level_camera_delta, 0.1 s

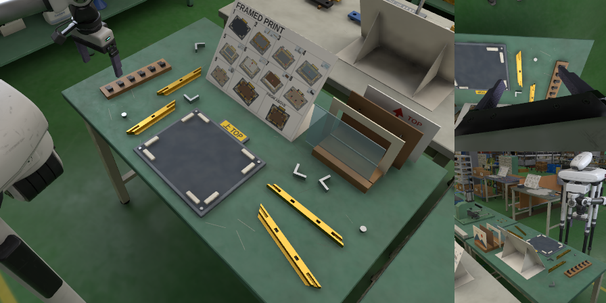R -345 673 815, 0 100 0, -86 0 51, 110. Base. Camera 931, 1 80 61, 100 -1 0

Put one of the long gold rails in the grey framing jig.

R513505489500497500460
